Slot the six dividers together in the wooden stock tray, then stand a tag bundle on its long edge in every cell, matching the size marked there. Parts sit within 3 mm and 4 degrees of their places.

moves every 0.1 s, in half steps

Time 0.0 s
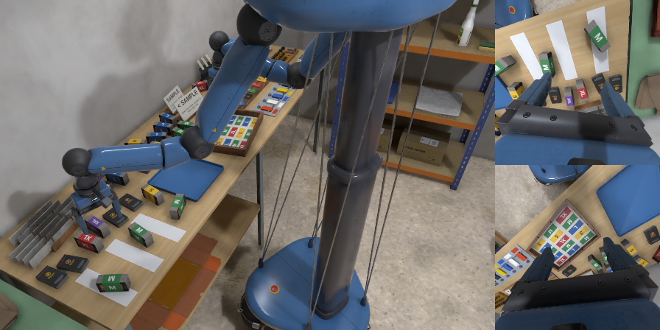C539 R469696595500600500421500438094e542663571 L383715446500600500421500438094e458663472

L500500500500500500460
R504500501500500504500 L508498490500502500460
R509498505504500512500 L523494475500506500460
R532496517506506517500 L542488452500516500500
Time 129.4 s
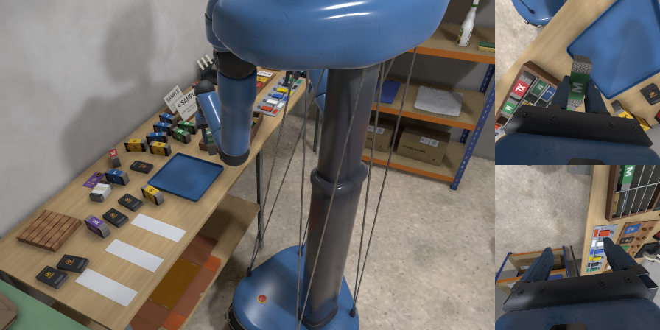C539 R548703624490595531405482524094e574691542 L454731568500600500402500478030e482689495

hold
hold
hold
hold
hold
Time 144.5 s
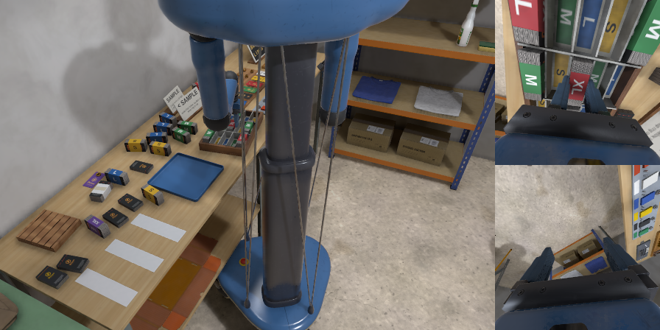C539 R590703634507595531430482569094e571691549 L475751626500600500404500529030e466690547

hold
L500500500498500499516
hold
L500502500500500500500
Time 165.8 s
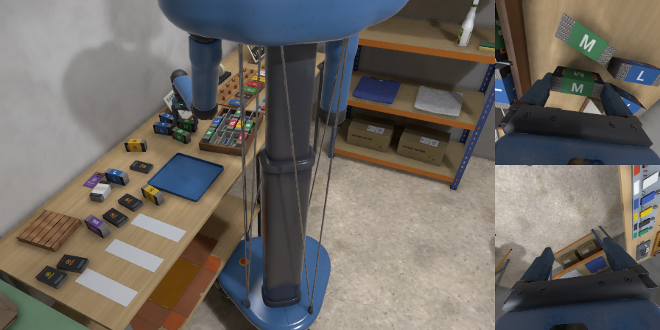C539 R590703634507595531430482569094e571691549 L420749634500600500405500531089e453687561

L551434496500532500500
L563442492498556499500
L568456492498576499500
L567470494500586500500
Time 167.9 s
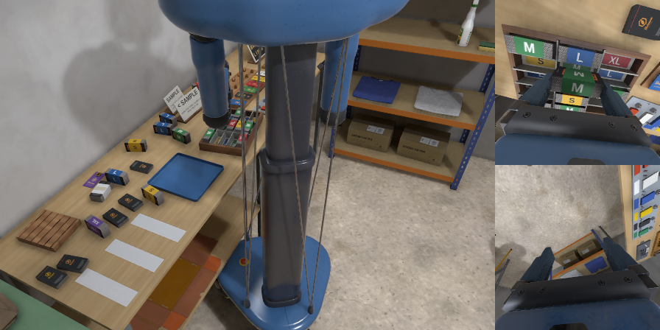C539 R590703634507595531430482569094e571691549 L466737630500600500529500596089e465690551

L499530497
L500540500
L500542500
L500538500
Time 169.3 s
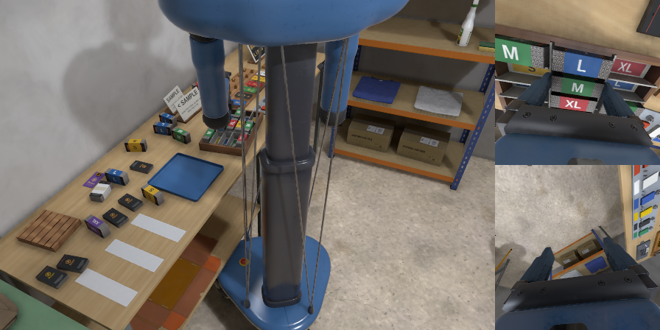C539 R590703634507595531430482569094e571691549 L465751629500600500529500596094e465690550

hold
L500488500
L500468500
L487454490500496500500
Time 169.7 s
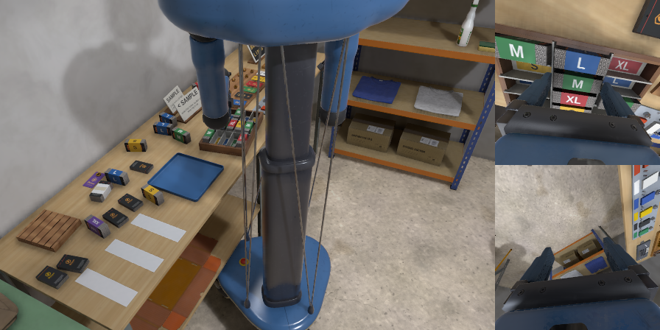C539 R590703634507595531430482569094e571691549 L465746629500600500529500596094e465690550

L465450474500488500500
L439460453500470500460
L412476434500448500460
L397490422500430500460
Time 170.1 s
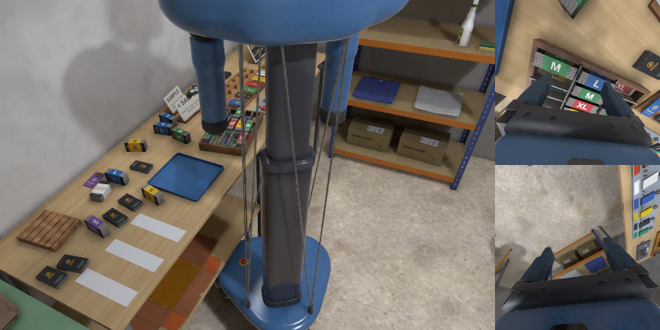C539 R590703634507595531430482569094e571691549 L450739618501600500499500600089e464691541

L396498419500418500500
L399500422499412502465
L406502427499410502500
L411502431497408501500
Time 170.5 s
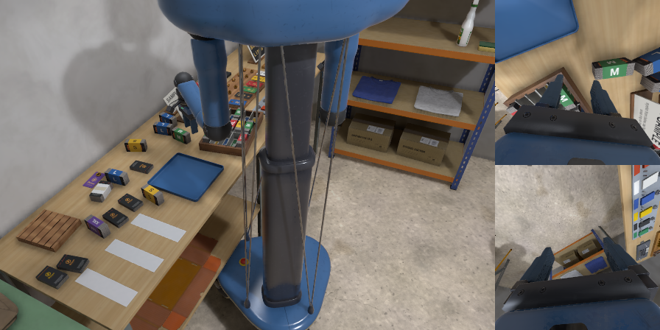C539 R590703634507595531430482569094e571691549 L428739601501600501437500578047e467691532

L414502434497408501500
L416500435499410502500
L415500437499410502500
L415500437497408501500
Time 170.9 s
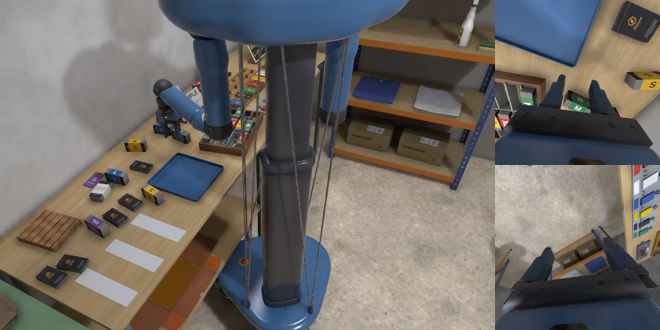C539 R590703634507595531430482569094e571691549 L409739587500600501402500520046e468691533

L416502435497408501500
L414502434499410502500
L410500433499410502500
L405500429498410499500
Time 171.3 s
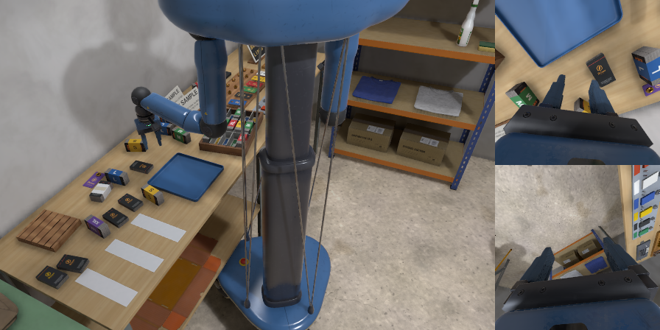C539 R590703634507595531430482569094e571691549 L390739573500600500412501453046e463691537

L399500424498408499500
L396502421499416502500
L397502422499428502500
L407508430497446501500
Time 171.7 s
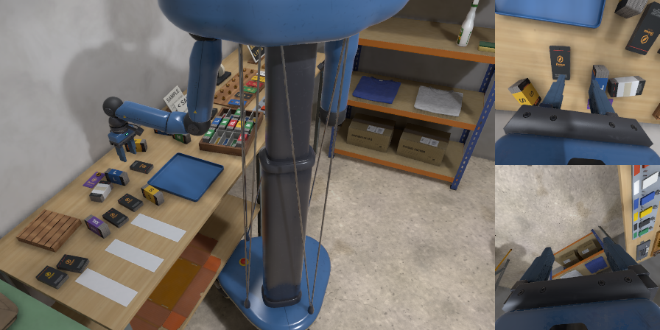C539 R590703634507595531430482569094e571691549 L368739556500600501453501412046e448689540

L422518442497466501500
L441526458499482502500
L463532473
L482530486
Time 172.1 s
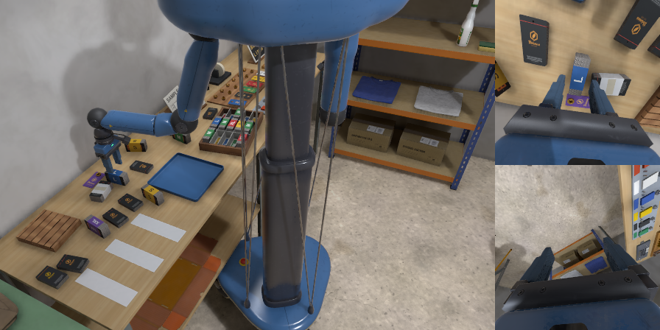C539 R590703634507595531430482569094e571691549 L357746548500600500464500407046e437687539

L493522495
L498512499
hold
hold
hold
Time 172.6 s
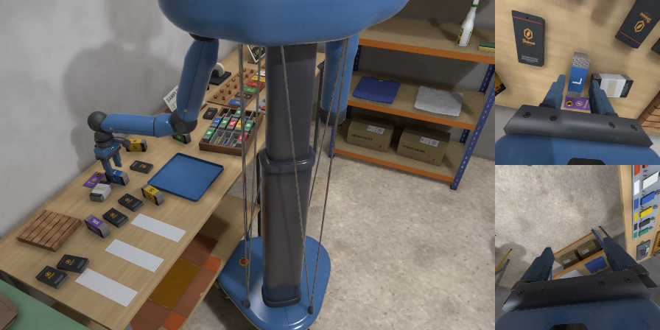C539 R590703634507595531430482569094e571691549 L357748547500600500464500407046e436686539

L502506501
L504514501
L502520501
L499522502
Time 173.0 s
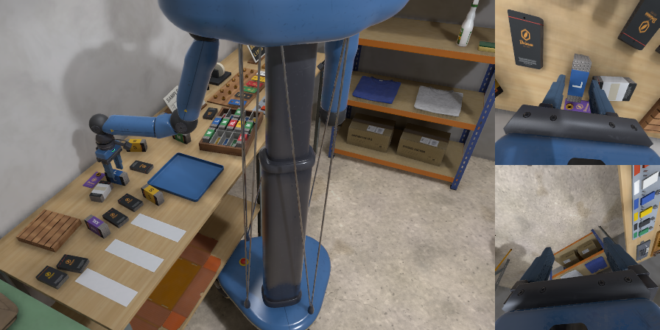C539 R590703634507595531430482569094e571691549 L357752548500600500464500407046e437686539

L500518500
L500512500
hold
hold
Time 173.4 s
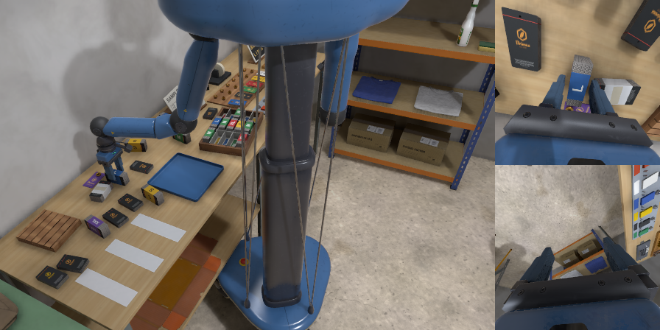C539 R590703634507595531430482569094e571691549 L357754548500600500464500407046e436686539

L500498500500502500476
hold
hold
hold
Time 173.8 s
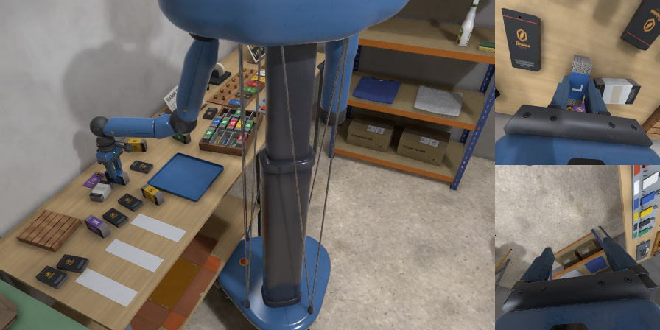C539 R590703634507595531430482569094e571691549 L357754548500600500463500407030e436686539

hold
hold
hold
L500500500500500500490
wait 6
L500480500
L501460503
L509450514500502500500
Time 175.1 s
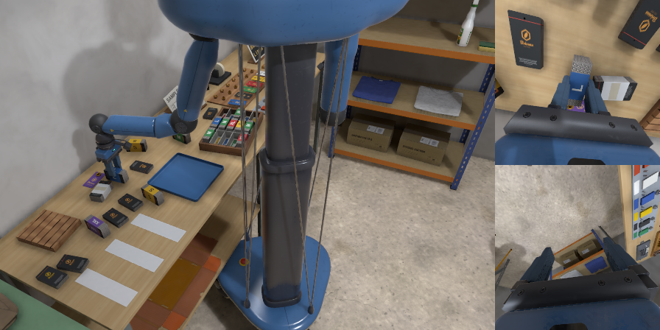C539 R590703634507595531430482569094e571691549 L357750548500600500463500407030e437686539

L521448534500506500500
L540458563500514500500
L561472586501524498500
L576480598501534498500
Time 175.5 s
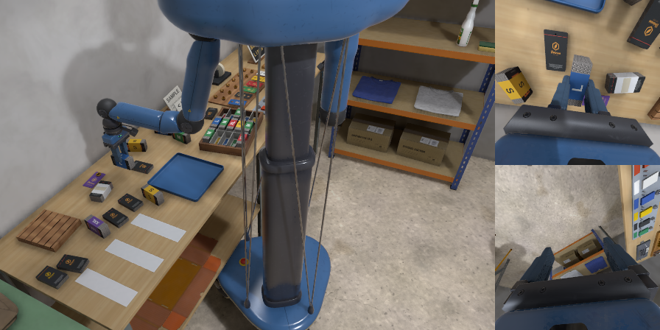C539 R590703633507595531430482569094e571691549 L366741561500600500453500412030e443688542

L585484602500542500500
L595486599500550500500
L600486590501554498500
L607486582501556498500
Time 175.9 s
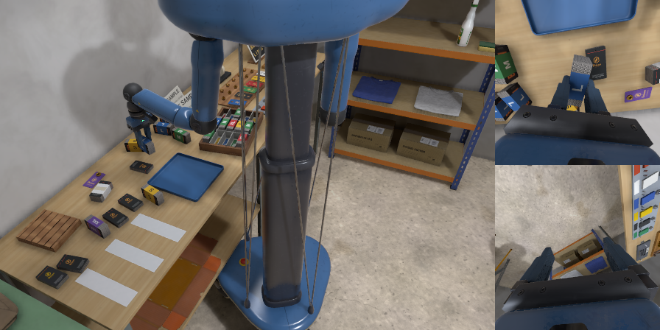C539 R590703634507595531430482569094e571691549 L386737582500600499425499434030e455690542

L612486576503558499500
L618488567503560499500
L623486559501560498500
L628486547501558498500
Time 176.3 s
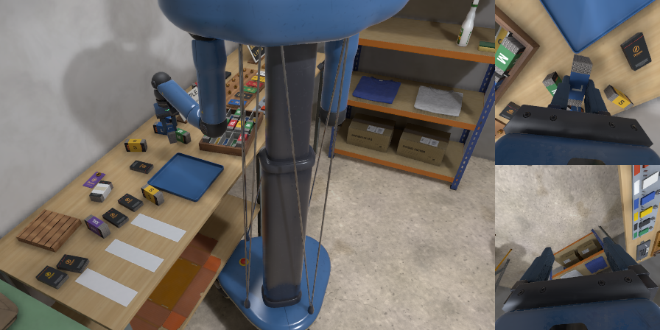C539 R590703634507595531430482569094e571691549 L412734597499600500404499473030e464691537

L631486538501556498500
L633486528501552498500
L632488519501548498500
L625490510501538498500
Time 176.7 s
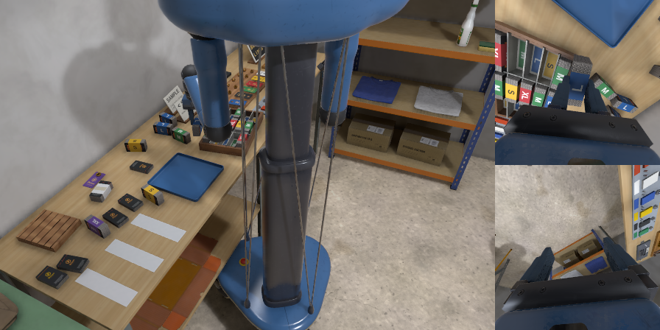C539 R590703634507595531430482569094e571691549 L441731603499600500401499513030e467690529

L614494504501530498500
L597504499501520498500
L579516496499512497500
L555524498
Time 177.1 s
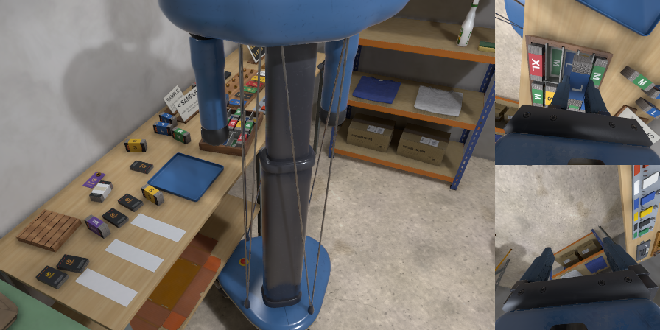C539 R590703634507595531430482569094e571691549 L463732603499600500404499529030e465690525

L533530498
L515526499
L504516500
L500506500
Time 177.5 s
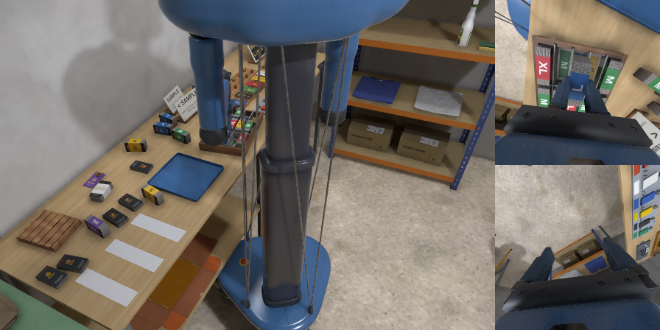C539 R590703634507595531430482569094e571691549 L467737602500600500404500529030e464690524

hold
hold
L500508500
L500518500
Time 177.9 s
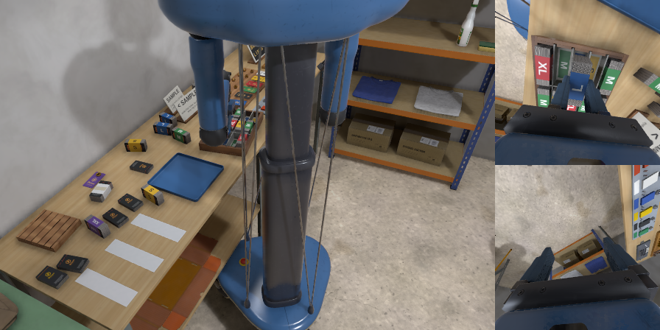C539 R590703634507595531430482569094e571691549 L467738602500600500404500529030e464690523

L500532500
L500540500
L501542498
L501538498
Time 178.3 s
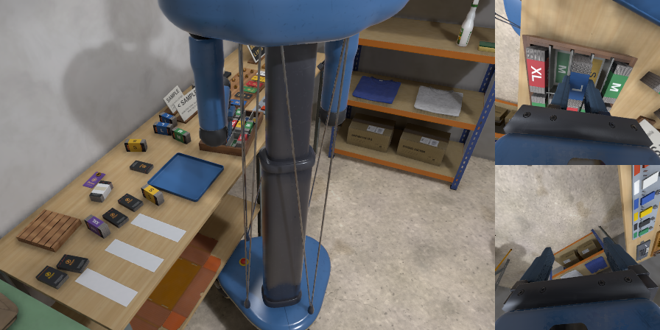C539 R590703634507595531430482569094e571691549 L467745602500600500404500529030e464690523

L500528500
L500516500
L500506500
hold
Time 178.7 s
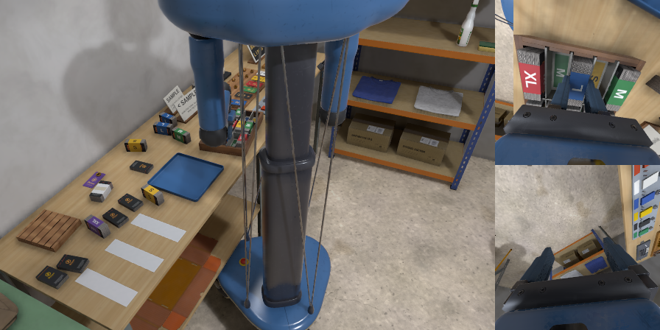C539 R590703634507595531430482569094e571691549 L467751602500600500404500529030e464690523

hold
L500500500500500500516
hold
hold
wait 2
